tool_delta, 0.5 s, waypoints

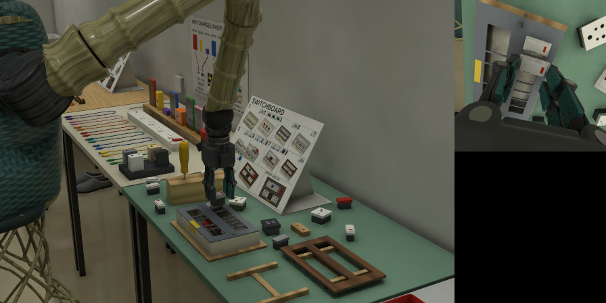R -34 683 1634, 0 100 0, 89 0 45, 44. Base. Camera 789, -1 32 95, 100 2 0

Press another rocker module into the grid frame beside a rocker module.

R500500505500500500490 B500500500
